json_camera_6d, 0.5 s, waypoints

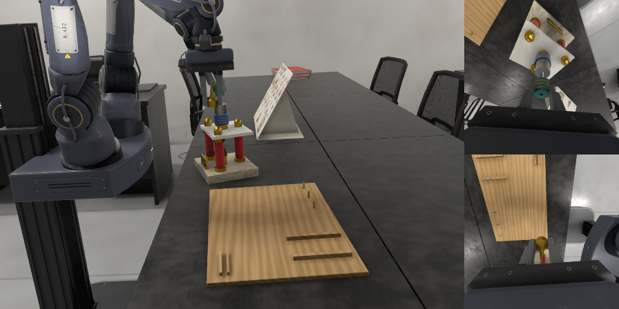R -48 -132 1023, 6 95 31, -100 8 -5, 25. L -42 -208 1310, 35 73 58, -73 -17 66, 28. Base. Camera 483, -6 -95 -31
{"right": {"position": [-0.048, -0.132, 1.023], "rotation": [0.070, 0.304, -0.950, -0.996, 0.076, -0.049], "gripper": 0.025}, "left": {"position": [-0.042, -0.208, 1.310], "rotation": [-0.580, 0.659, -0.478, -0.734, -0.169, 0.658], "gripper": 0.028}, "base": [0.000, 0.000, 0.000]}

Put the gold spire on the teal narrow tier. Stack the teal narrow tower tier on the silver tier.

{"right": {"position": [-0.048, -0.132, 1.023], "rotation": [0.070, 0.304, -0.950, -0.996, 0.076, -0.049], "gripper": 0.018}, "left": {"position": [-0.042, -0.204, 1.311], "rotation": [-0.580, 0.659, -0.478, -0.734, -0.168, 0.658], "gripper": 0.021}, "base": [0.000, 0.000, 0.000]}
